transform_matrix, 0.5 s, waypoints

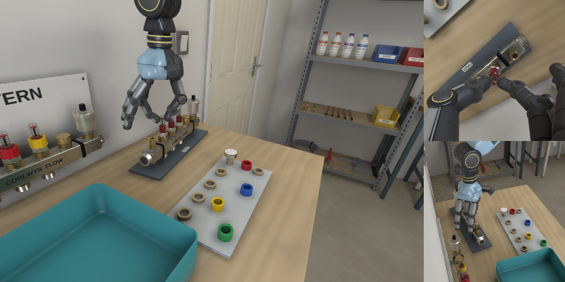R 835 -20 148, 0 0 -100, 48 88 0, 9, tips 0 -18 175, 30 96 176, 0 15 177, -30 95 176. Camera 383 385 378, 50 -74 -45, -80 -59 7
matrix: -0.876 0.483 0.001 0.835 0.483 0.876 -0.001 -0.020 -0.001 0.000 -1.000 0.148; gripper: 0.009; thumb: 0.000 -0.018 0.175; index: 0.030 0.096 0.176; middle: 0.000 0.015 0.177; ring: -0.030 0.095 0.176

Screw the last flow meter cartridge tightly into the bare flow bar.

matrix: -0.104 0.995 0.000 0.834 0.995 0.104 -0.005 -0.022 -0.005 0.000 -1.000 0.147; gripper: 0.000; thumb: 0.000 -0.008 0.171; middle: 0.000 -0.002 0.171; ring: -0.030 0.094 0.177
